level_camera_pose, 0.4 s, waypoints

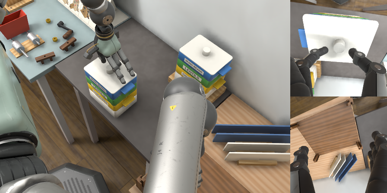R 116 725 275, 0 100 0, -47 0 88, 126, tips 0 -75 145, 23 74 147, 0 74 147, -23 74 147. L -114 797 660, 0 100 -1, -72 1 69, 42, tips 0 31 145, 23 -100 131, 0 -30 146, -23 -99 132. Base. Camera 1028, 2 84 55, 100 -2 0
R529681319500600500453500588126t500500500i500500500m500500500r500500500 L472699415500600499428501569042t500500500i500500500m500500500r500500500 B500500500

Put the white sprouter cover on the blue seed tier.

L465685408500600499428501569068t500514500i500497498m500487500r500497497
